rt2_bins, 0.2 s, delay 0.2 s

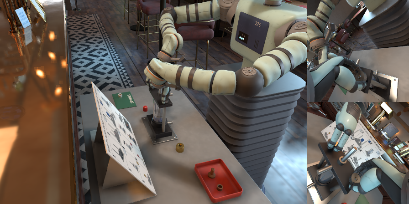R 479 -64 211, -1 1 -100, 96 27 0, 22, tips 13 22 104, 20 57 105, 5 57 105. L 481 61 211, 0 -1 -100, 54 84 -1, 22, tips 12 -22 104, 20 -57 105, 5 -56 105. Base. Camera 783 818 750, -26 -78 -56, -95 31 1

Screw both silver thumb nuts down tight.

0 129 128 129 127 128 86 232 128 128 128 128 128 128 128 128 128 129 128 129 129 128 86 233 128 128 128 128 128 128 128 128 128 128 128 128
